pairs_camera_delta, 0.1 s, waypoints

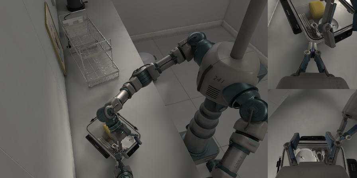R -3 287 948, 56 81 19, -66 58 -48, 79. L -71 346 936, -25 -12 96, 95 -24 22, 0. Base. Camera 1778, 0 -66 -75

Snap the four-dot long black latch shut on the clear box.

R: position x=+2 y=+3 z=+3 rotation rx=-0.7 ry=-0.8 rz=-0.2 grip=-14 | L: position x=+0 y=+4 z=-10 rotation rx=+0.3 ry=+0.2 rz=+0.2 | base forward=+0 left=+0 turn_left=+0.0
